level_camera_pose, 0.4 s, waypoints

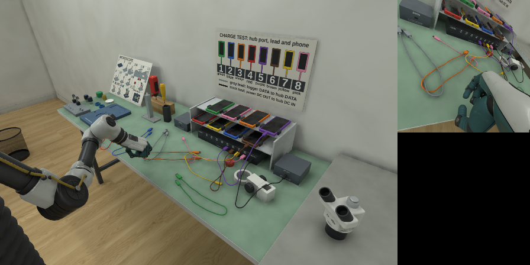R -275 624 825, -3 99 10, 97 0 26, 6, tips 18 32 106, 18 62 108, 6 44 74, -10 40 66, -21 39 60. Base. Camera 1442, -2 52 85, 100 4 0
R431656456497599510597500526006t500500500i500500500m500500500r500500500l500500500 B500500500

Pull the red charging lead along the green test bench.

R399657477492599511584500555005
